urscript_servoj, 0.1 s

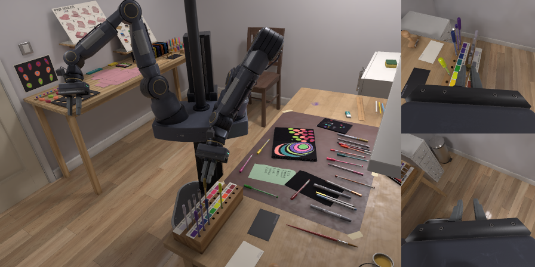R joints 46 -13 -11 113 27 48 -79, 313 -480 347, 60 2 -80, 3 -100 0, 24. L joints 2 45 17 121 26 -34 -52, 530 61 163, 71 -26 -65, -34 -94 0, 10. Torso joints 538. Base. Camera 1304 171 820, -85 -12 -51, -8 99 -10
servoj([0.8009, -0.2243, -0.1997, 1.9760, 0.4742, 0.8307, -1.3834]) # right
rq_move(199) # right
servoj([0.0324, 0.7875, 0.2923, 2.1071, 0.4563, -0.5956, -0.8990]) # left
rq_move(232) # left
set_torso([0.538])
set_base([0.000, 0.000, 0.0000])

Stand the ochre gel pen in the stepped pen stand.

servoj([-0.0537, 0.7897, 0.2092, 2.0281, 0.6075, -0.4685, -0.9861]) # left
rq_move(255) # left
set_base([0.000, 0.000, -0.0003])
